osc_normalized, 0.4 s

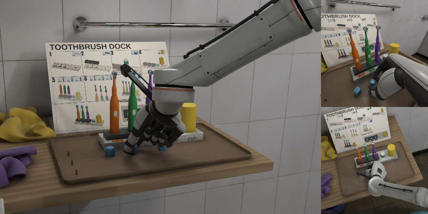R 600 150 833, 50 27 -82, 47 -88 0, 14, tips 22 42 177, 22 93 178, 9 61 105, -14 57 94, -30 55 84. Camera -197 671 1190, 77 -58 -26, -60 -80 3

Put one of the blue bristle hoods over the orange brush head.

[0.000, 0.000, 0.000, 0.000, 0.000, 0.000, 0.93, 0.001, 0.019, 0.000, 0.002, -0.033, 0.001, 0.000, 0.000, 0.000, 0.000, 0.000, 0.000, 0.000, 0.000, 0.000]
